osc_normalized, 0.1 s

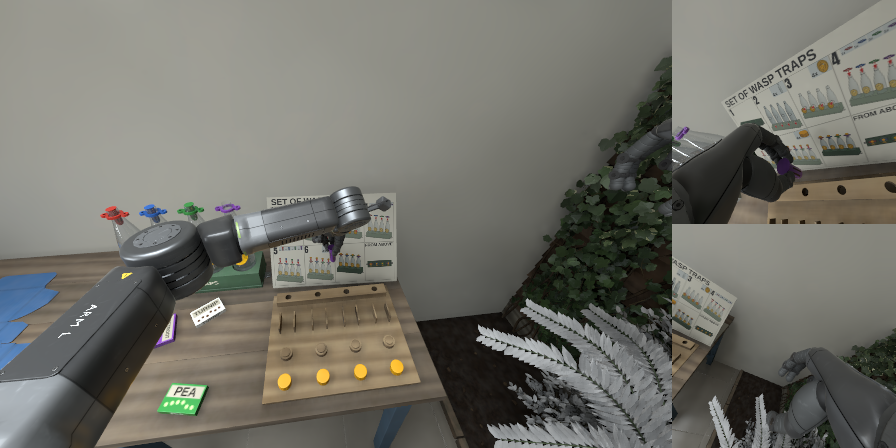R 378 -441 481, 0 0 -100, 100 -8 0, 52, tips 15 13 124, 24 80 125, 7 80 125, -10 40 66, -21 39 59. L 568 8 201, 0 0 -100, -89 -46 0, 9, tips 15 -36 123, 23 -59 125, 6 -60 125, -10 -43 56, -22 -42 51. Base. Head 0 36. Camera 83 -3 644, 81 0 -59, 0 -100 0

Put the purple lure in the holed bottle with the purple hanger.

[0.000, 0.000, 0.000, 0.000, 0.000, 0.000, -0.08, 0.000, 0.000, 0.000, 0.000, 0.000, 0.000, 0.000, 0.000, 0.000, 0.000, 0.000, 0.000, 0.000, 0.000, 0.000, 0.018, 0.061, 0.136, 0.000, 0.000, 0.000, 1.00, 0.000, 0.000, 0.000, 0.000, 0.000, 0.000, 0.000, 0.000, 0.000, 0.000, 0.000, 0.000, 0.000, 0.000, 0.000, 0.000, 0.000, 0.000, 0.000, 0.000]
